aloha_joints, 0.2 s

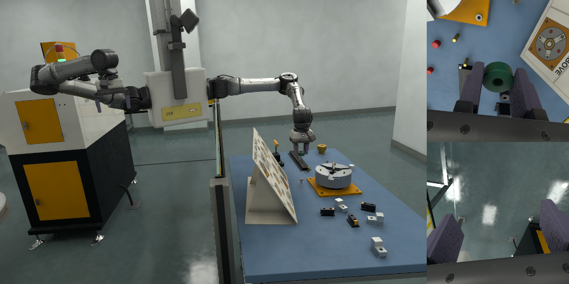R joints 146 66 -119 123 -61 98 -126, 364 -324 464, 0 0 -100, 0 -100 0, 94. L joints 89 76 -109 104 85 -71 8, 440 467 145, -1 0 -100, -36 -93 1, 34. Torso joints 403. Base. Camera 1503 -335 628, -90 31 -30, 35 93 -9
[1.552, 1.325, -1.902, 1.818, 1.487, -1.240, 0.141, 0.36, 2.541, 1.155, -2.083, 2.153, -1.057, 1.707, -2.207, 1.00, 0.403, 0.000, 0.000, 0.000]

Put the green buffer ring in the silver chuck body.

[1.583, 1.218, -1.902, 1.580, 1.574, -1.256, -0.004, 0.01, 2.542, 1.155, -2.082, 2.151, -1.055, 1.709, -2.208, 1.00, 0.401, 0.000, 0.000, 0.000]
